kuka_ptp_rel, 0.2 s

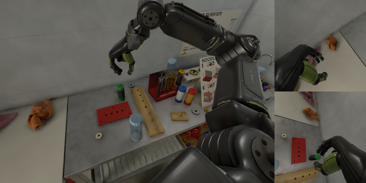R joints 109 65 -79 117 94 -81 13, 428 -240 1145, 3 -17 -98, 79 61 -8, 25, tips 16 28 123, 23 68 125, 6 68 124, -10 40 65, -21 39 59. L joints 135 67 -102 119 94 -79 44, 422 255 1181, 1 0 -100, -99 17 -1, 35, tips 15 -22 124, 24 -72 126, 6 -72 125, -10 -40 66, -21 -39 60. Torso joints 429. Base. Head -37 43. Camera 88 -49 1403, 58 -43 -69, -60 -80 0

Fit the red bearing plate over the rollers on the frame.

R: PTP_REL {A1 -2.36, A2 -0.65, A3 -0.36, A4 -0.25, A5 0.67, A6 1.58, A7 -8.36}
R: GRIP(30.7)
R: SET_thumb({thumb_x 0.0, thumb_y -3.0, thumb_z 0.1})
R: SET_index({index_x 0.4, index_y 2.6, index_z 0.2})
R: SET_middle({middle_x 0.0, middle_y 2.5, middle_z 0.1})
R: SET_little({little_x 0.0, little_y 0.0, little_z 1.0})
